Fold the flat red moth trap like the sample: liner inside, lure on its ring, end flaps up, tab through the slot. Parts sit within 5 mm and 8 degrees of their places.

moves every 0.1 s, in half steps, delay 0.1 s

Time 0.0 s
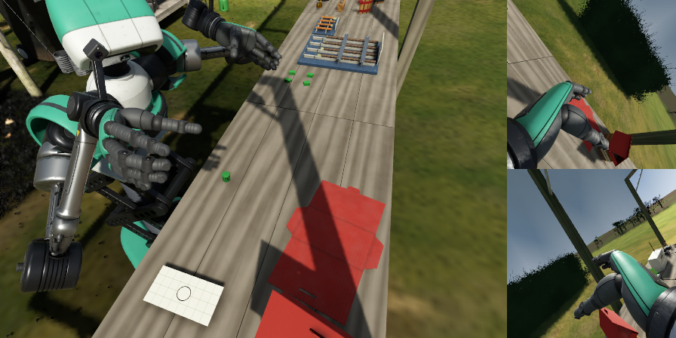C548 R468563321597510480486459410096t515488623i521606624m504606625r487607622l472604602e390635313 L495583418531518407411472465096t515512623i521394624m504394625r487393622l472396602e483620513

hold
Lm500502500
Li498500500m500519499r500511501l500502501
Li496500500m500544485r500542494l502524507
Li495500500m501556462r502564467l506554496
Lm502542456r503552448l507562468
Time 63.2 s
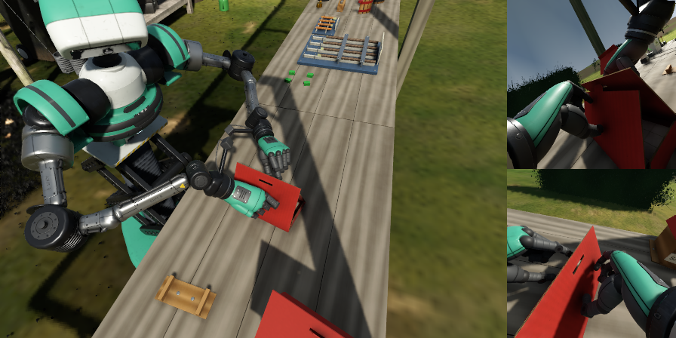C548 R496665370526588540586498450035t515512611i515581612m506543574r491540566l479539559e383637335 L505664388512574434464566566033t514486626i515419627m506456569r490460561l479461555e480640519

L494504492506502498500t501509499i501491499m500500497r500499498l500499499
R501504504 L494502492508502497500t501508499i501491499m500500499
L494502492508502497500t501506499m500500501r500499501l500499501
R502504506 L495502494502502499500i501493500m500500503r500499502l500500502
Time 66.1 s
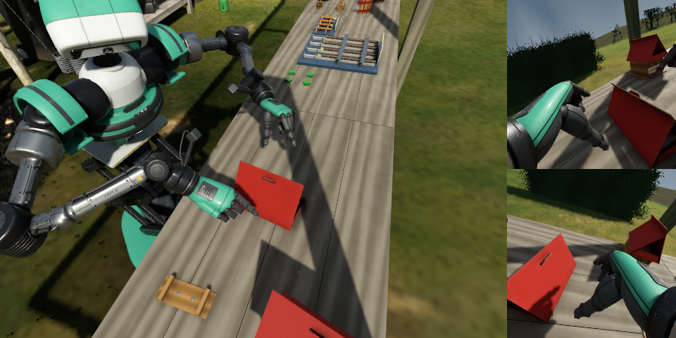C548 R479649356533591525582486445071t515488623i515604624m506543574r491540566l479539559e365628328 L510647411508582444429544555070t515512623i515398625m506456574r490459566l479461559e476622536

hold
R500500500
hold
hold
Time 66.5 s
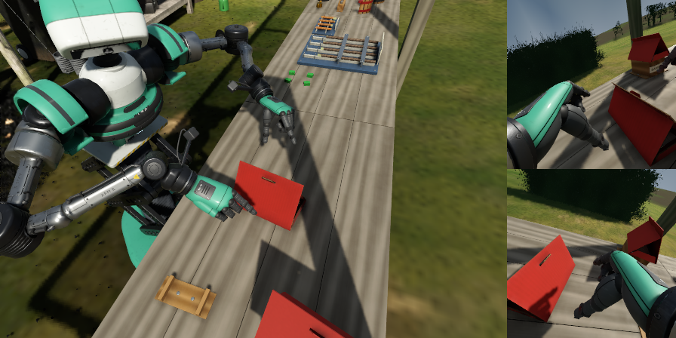C548 R479648356533591525582485445071t515488623i515604624m506543574r491540566l479539559e364628328 L510646412507583445428543555070t515512623i515398625m506456574r490459566l479461559e476621536

hold
hold
hold
hold
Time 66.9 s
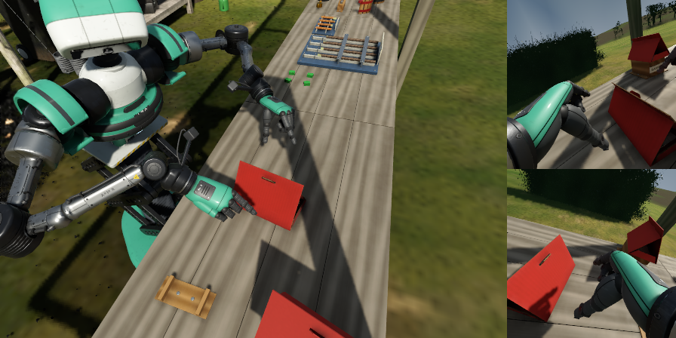C548 R479648356533591525582485445071t515488623i515604624m506543574r491540566l479539559e364628328 L510646412507583445428543555070t515512623i515398625m506456574r490459566l479461559e476621536

hold
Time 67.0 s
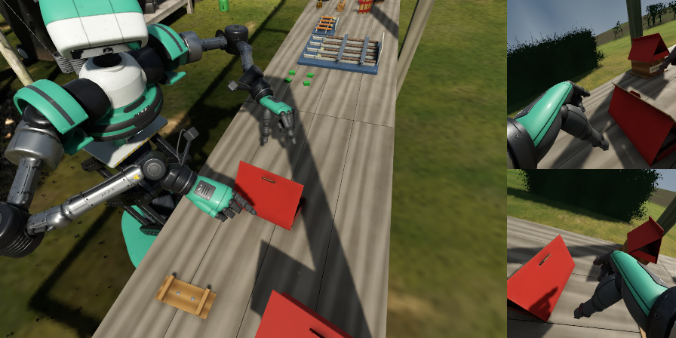C548 R479648356533591525582485445071t515488623i515604624m506543574r491540566l479539559e364628328 L510646412507583445428543555070t515512623i515398625m506456574r490459566l479461559e476621536

hold
hold
hold
hold
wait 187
done
